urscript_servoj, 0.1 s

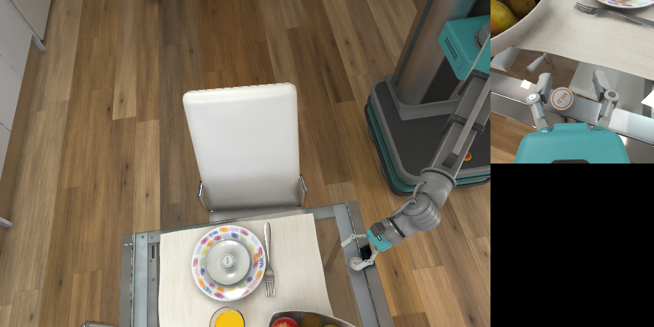R joints 41 139 139 -45 -39 -127, 678 -663 66, 29 -85 -45, -95 -32 -1, 50. Torso joints 403. Camera 882 -871 1006, -47 -2 -88, 12 99 -9
servoj([0.7173, 0.139, 0.139, -0.7840, -0.6815, -2.2175])
rq_move(74)
set_torso([0.403])

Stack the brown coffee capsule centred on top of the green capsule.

servoj([0.6824, 0.132, 0.132, -0.8060, -0.7092, -2.1863])
set_torso([0.401])
